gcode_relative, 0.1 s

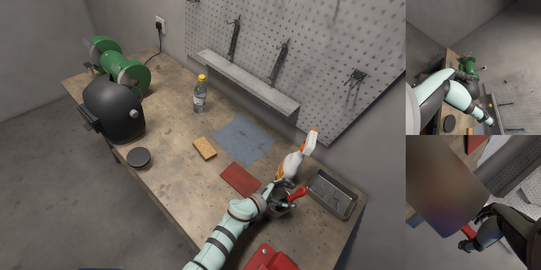R 397 -828 131, -16 -99 4, 99 -16 2, 50, tips 12 7 105, 18 71 105, 4 70 105. L 437 -7 421, 54 -83 15, -79 -43 43, 81, tips 13 10 103, 18 -89 104, 3 -89 105. Camera 143 -479 765, 61 -5 -79, 1 -100 8

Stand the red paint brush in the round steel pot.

T1 G91 G1 X2.1 Y14.4 Z4.3 A0.0 B0.0 C0.0 S51.1
